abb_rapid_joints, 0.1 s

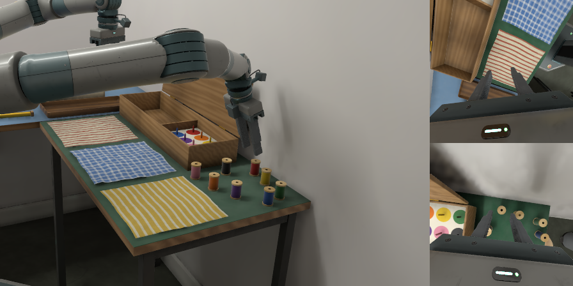R joints 108 32 -119 79 -86 60 -134, 797 -259 855, 34 -1 -94, -1 -100 0, 50. L joints 100 49 -82 112 102 -102 5, 547 261 954, 0 -1 -100, -86 -51 0, 54. Torso joints 568. Base. Camera -29 -1290 1382, 52 77 -37, 84 -53 8
T_ROB_R: MoveAbsJ [107.5,32.2,-119.3,78.6,-85.8,59.9,-133.8], vmax, fine, tool0;
T_ROB_R: g_MoveTo 50.0;
T_ROB_L: MoveAbsJ [99.6,49.2,-81.7,111.6,101.6,-101.6,4.6], vmax, fine, tool0;
T_ROB_L: g_MoveTo 54.4;
Set_torso [568.4];
Set_base [0.0,0.0,0.0];

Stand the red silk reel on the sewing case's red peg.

T_ROB_R: MoveAbsJ [106.8,32.1,-119.3,78.1,-86.3,59.2,-133.8], vmax, fine, tool0;
T_ROB_L: MoveAbsJ [99.5,49.6,-81.7,111.9,101.3,-102.0,3.4], vmax, fine, tool0;
